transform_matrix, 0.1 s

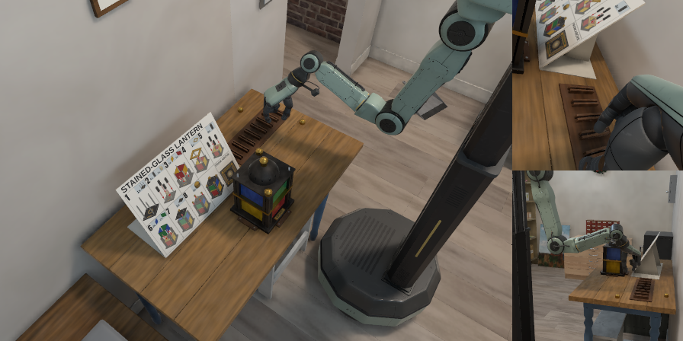R 572 111 125, 0 1 -100, 67 74 0, 23, tips 19 27 149, 20 86 150, 8 53 89, -13 49 79. Base. Camera -16 1113 1285, 34 -51 -79, -82 -57 1
matrix: -0.741 0.672 -0.003 0.572 0.672 0.740 0.009 0.111 0.008 0.005 -1.000 0.125; gripper: 0.023; thumb: 0.019 0.027 0.149; index: 0.020 0.086 0.150; middle: 0.008 0.053 0.089; ring: -0.013 0.049 0.079
base: 0.000 0.000 0.000

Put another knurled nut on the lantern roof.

matrix: -0.775 0.632 -0.005 0.570 0.632 0.775 0.003 0.062 0.006 -0.001 -1.000 0.104; thumb: 0.020 0.027 0.149
